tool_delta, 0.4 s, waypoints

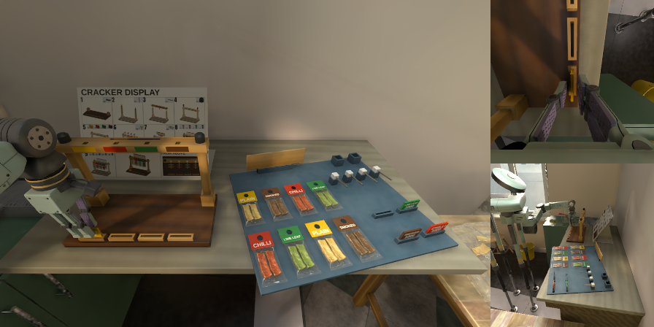R -388 423 322, 0 100 0, -1 0 -100, 19. Base. Head -20 36. Camera 493, 0 59 81, 100 0 0

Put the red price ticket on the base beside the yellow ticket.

R508500462 B500500500 E499500
